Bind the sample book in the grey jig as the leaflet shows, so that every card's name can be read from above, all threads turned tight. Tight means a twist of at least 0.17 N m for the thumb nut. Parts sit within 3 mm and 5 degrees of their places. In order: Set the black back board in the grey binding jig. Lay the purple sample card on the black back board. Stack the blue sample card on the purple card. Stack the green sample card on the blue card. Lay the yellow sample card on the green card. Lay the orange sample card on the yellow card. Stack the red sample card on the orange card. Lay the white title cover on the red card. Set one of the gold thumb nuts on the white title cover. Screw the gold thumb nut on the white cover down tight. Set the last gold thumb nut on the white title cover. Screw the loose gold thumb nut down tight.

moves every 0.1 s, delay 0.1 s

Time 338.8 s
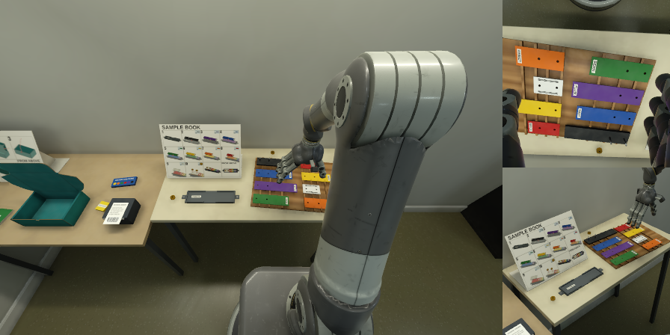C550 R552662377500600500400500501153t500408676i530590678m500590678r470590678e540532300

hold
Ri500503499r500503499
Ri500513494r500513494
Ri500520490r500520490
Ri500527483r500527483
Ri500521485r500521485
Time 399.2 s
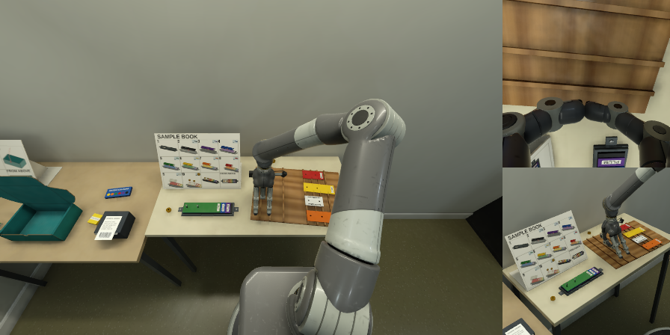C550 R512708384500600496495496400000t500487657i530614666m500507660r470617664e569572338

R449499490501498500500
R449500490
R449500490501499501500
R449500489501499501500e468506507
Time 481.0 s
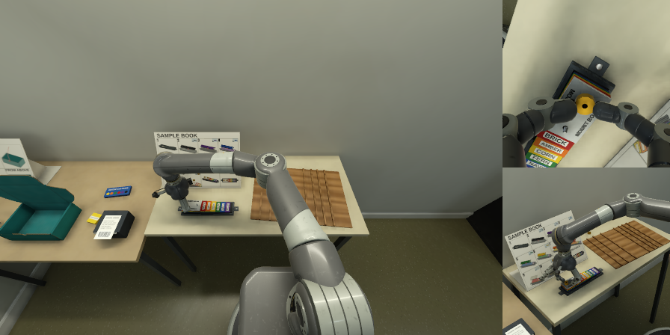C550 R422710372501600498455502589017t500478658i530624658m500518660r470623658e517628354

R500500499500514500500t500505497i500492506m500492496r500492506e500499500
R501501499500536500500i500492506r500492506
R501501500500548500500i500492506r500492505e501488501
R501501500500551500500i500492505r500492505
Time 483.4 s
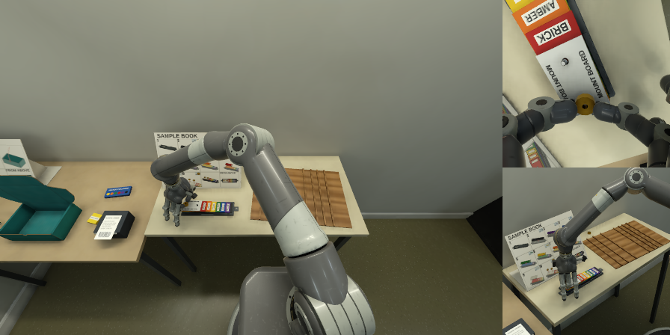C550 R422711371501600502444502418017t500478658i530594676m500518660r470595676e499589342

R500501501500548500500e488494491
R500501500500528500500
hold
hold
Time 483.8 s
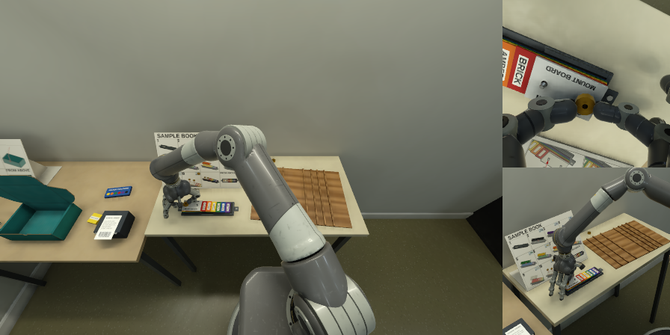C550 R422711371502600501405502468017t500478658i530594676m500518660r470595676e494586338

R500500500
Rt500502499m500496498
R500500500500496500500t500499500m500501500
R500500499500477500500t500498500m500502500
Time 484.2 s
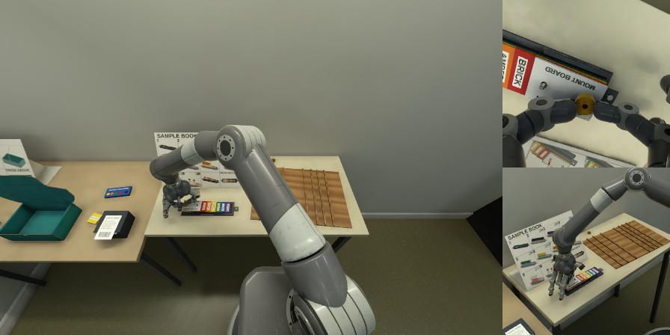C550 R422711371502600501405502468017t500478658i530594676m500518660r470595676e494586338

R501500499500457500500t500497500m500503500
R501499499500449500500i500506498m500504500r500505497
R501499500500447500500i500516492r500515492
R501500500500447500500i500520489m500502500r500517491
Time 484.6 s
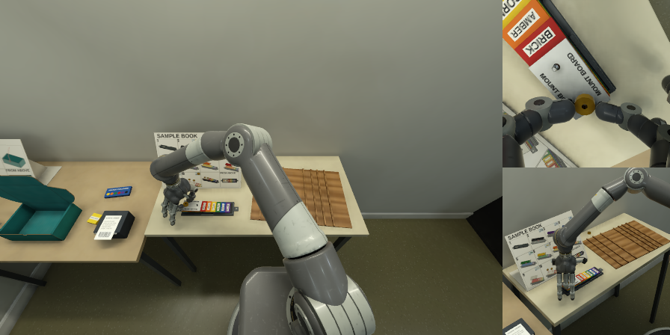C550 R422711371501600502443502418022t500475658i530598674m500521660r470598675e498588341

R500500500500448500500i500518488r500516490e517516513
R501500500500447500500i500514490r500514490
R501500500500447500500i500509493r500511491
R501500500500448500500i500505495r500507494
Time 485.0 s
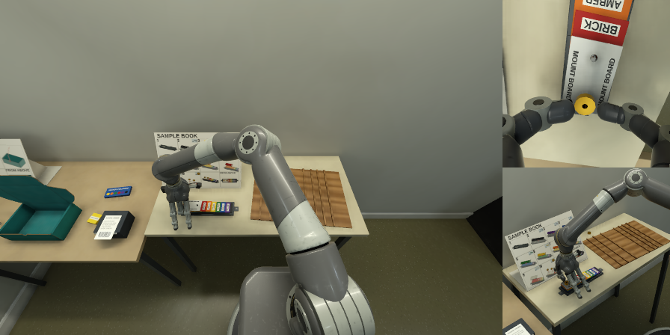C550 R422711371500600502521502402024t500475658i530621660m500522660r470619662e506594346

R501501500500448500500i500502498r500503497
R500500500500448500500i500502498r500505496e514520509
R500500500500448500500i500505496
R501500501500449500500r500503497
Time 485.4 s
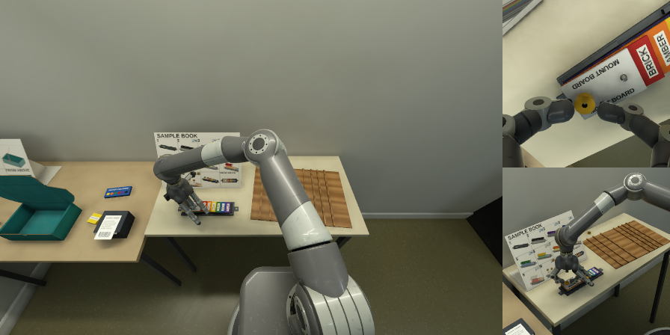C550 R422711371499600501585502447024t500475658i530622660m500522660r470623659e511602350

R500500501500450501500i500502498
R500500501500450501500e509522506
R500500500500450500500
R500501501500451500500
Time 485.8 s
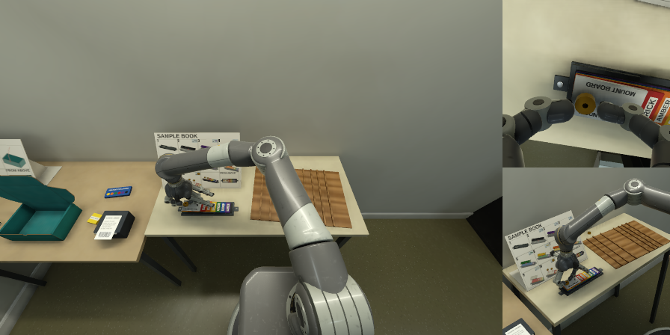C550 R422711371498600500597502523024t500475658i530624657m500522660r470625657e516611353

R500501500500450500500e505519502
R500500500500450500500
R499500500500450500500e501518501
R499500501500450500500
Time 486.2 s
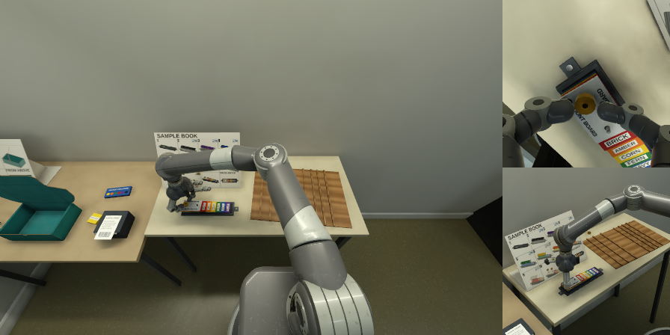C550 R422711371499600498554502584024t500475658i530624657m500522660r470625657e517619354

R499500500500450500500e499519500
R500499500500450500500
R500500500500449500500
R500500500500460500500e498512498
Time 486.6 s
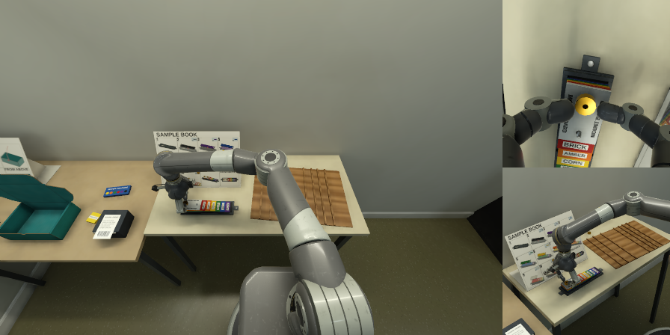C550 R422709372500600498480502598024t500475658i530624657m500522660r470625657e518625354

R500501499500481500500
R500501500501496500500
hold
hold
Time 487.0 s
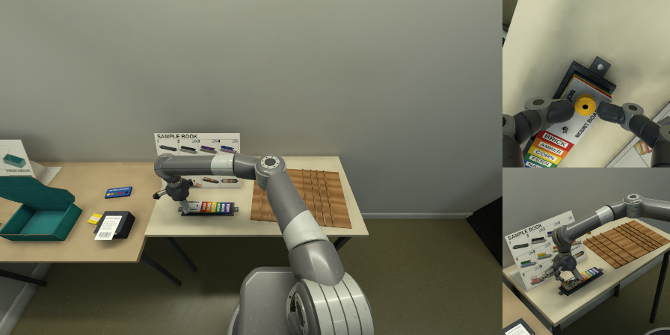C550 R422712371501600498454502589024t500475658i530624657m500522660r470625657e517631353

hold
Rt500504500m500496500
Rt500505500m500495500
Rt500505500m500495500
Rt500504500m500495500
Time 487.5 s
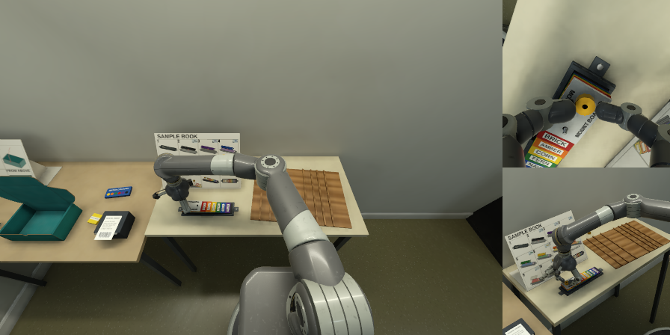C550 R422712372501600499454502589019t500477658i530624657m500519660r470625657e517630353

Rt500499500m500499500
R500500500t500500498i500499501m500497498r500498501
Rt500502498i500494505m500494497r500493506
Ri500493506m500496498r500493506
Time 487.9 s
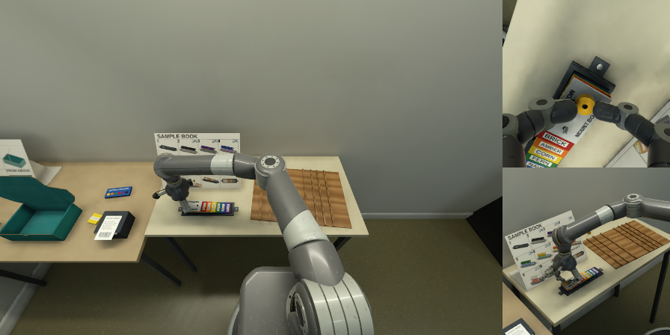C550 R422712372501600499455502589016t500478658i530624658m500517660r470623658e517630353

R500500500500504500500t500504499i500492506m500494498r500493506
R501500500500522500500t500504498i500492506r500492506
R501501500500542500500t500505498i500492506m500493497r500492506e502490501
R501501500500550500500i500492505m500492496r500492505
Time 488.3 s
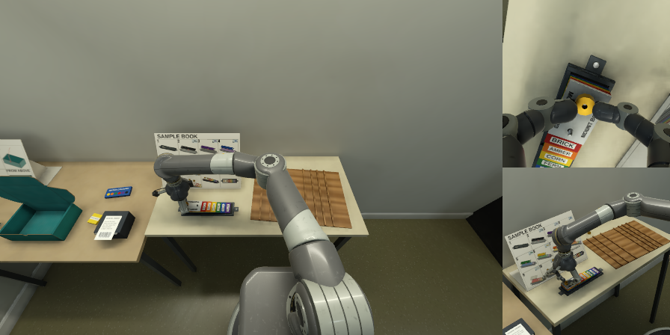C550 R422712372500600498477502597016t500478658i530614665m500517660r470614666e517629354

R501502500500551500500i500492505r500492505
R501502499500551500500i500492505r500492505e500484501
R501502499500550500500i500492505r500492505
R501501499500550500500i500493504r500493504e499484499
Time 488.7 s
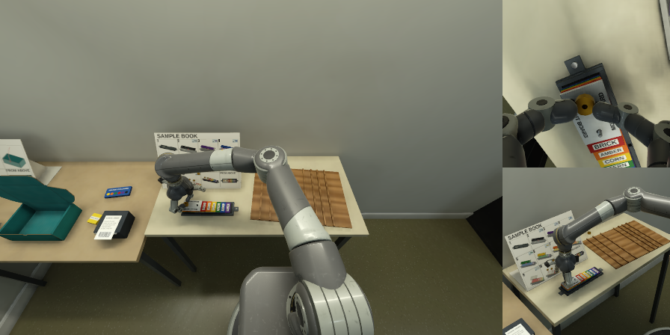C550 R422711372499600499552502585016t500478658i530604672m500517660r470604672e517621354

R501501499500550500500
R500501499500550500500e497483498
R500501499500550500500i500498501m500492497r500498501
R500501499500550500500
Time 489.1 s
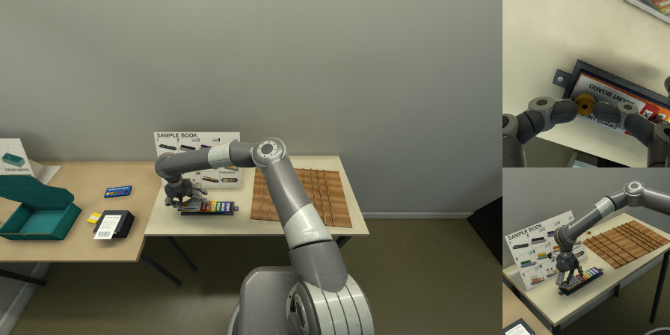C550 R422711371498600500597502525016t500478658i530599675m500517660r470599675e516613353

R500501499500550500500e494484496
R500501499500550500500
R500501499500551500500
R499501499500553500500
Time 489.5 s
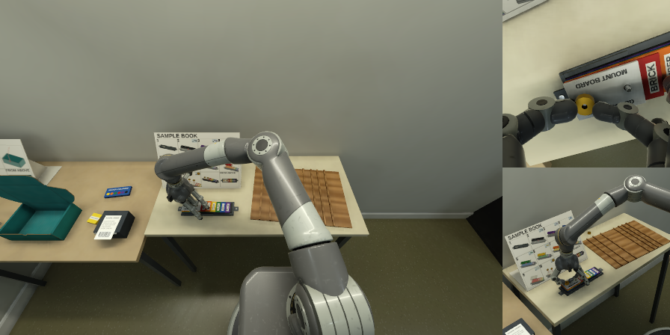C550 R422711371498600501587502450016t500478658i530598675m500517660r470598675e513605352

R499501499500553500500e487483492
R499501499500553500500
R499501500500552500500
R499501500500552500500
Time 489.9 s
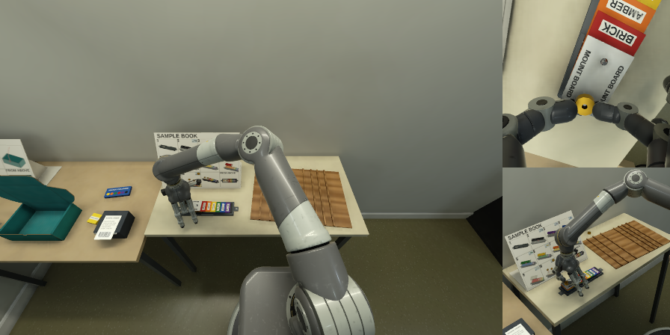C550 R422711371499600502523502403016t500478658i530598675m500517660r470598675e507597348

R499501500500552500500
R499501500500552500500e486490490
R499501501500553500500
R500501501500553500500
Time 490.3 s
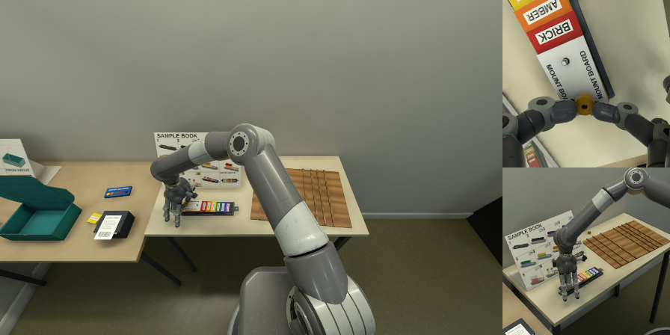C550 R422711371501600502446502416016t500478658i530598675m500517660r470598675e501590343

R500501501500552500500
R500501501500540500500
R500501501500519500500
hold
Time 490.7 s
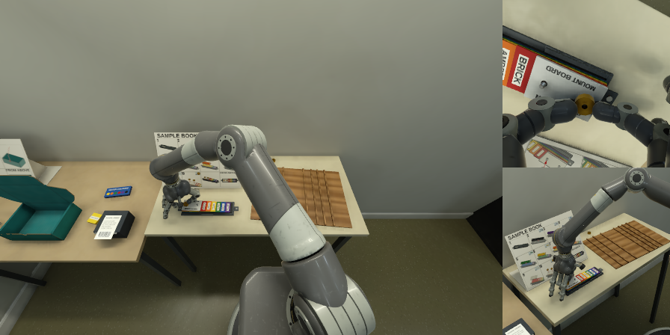C550 R421711371502600501405502468016t500478658i530598675m500517660r470598675e495586338

hold
R501500500t500504498i500499500m500494498r500499500
R501500500500496500500t500501499m500498499
R501500499500477500500t500499500i500501500m500501500r500501500
R501500499500457500500t500498500i500501500m500502500r500501500
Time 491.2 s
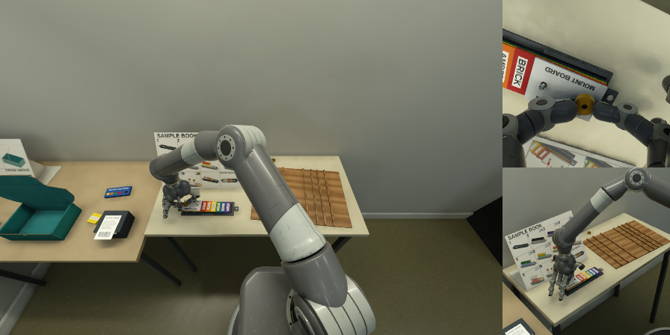C550 R422711371502600501406502467016t500478658i530597676m500517660r470596676e495586338

R501500499500448500500t500496500m500504500
R500500500500447500500
R500500500500447500500t500498500i500506497m500504500r500506497e517515514
R501500500500447500500i500515491r500515491
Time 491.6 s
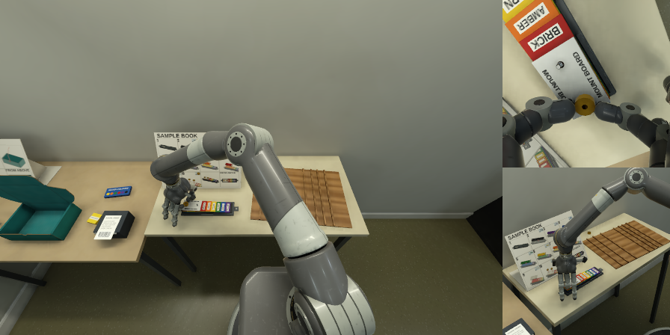C550 R422711371501600502451502413022t500475658i530598675m500520660r470598676e500589342

R502500500500448500500i500519487r500519487
R501500499500448500500t500501500i500517488r500517488
R500500500500448500500t500501500i500512490r500512490e515518510
R500500501500448500500i500507494r500507494
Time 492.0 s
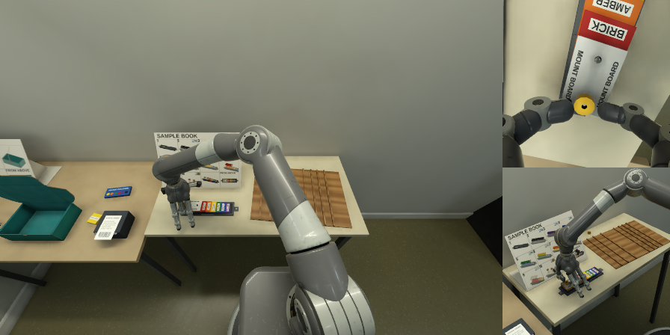C550 R422711371500600502530502405025t500475658i530617664m500523660r470616664e507596348

R501500501500448500500i500503497r500504496
R501500500500448500500i500503497r500503498e513520508
R500500500500448500500
R500501501500449500500
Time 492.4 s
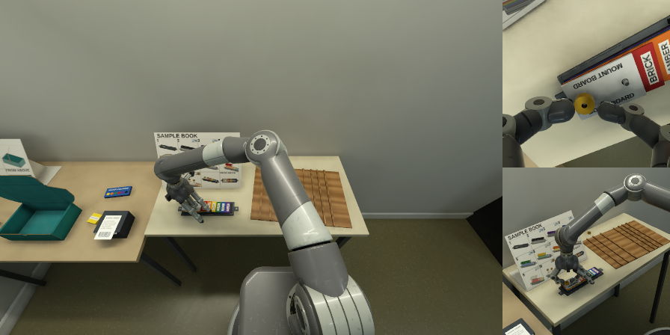C550 R422711371499600501590502456024t500475658i530620661m500523660r470624657e513605352

R500501501500450500500i500503497e508519504
R500500500500451500500i500503497
R500500500500451500500i500503497e508520503
R500500501500450500500i500504497
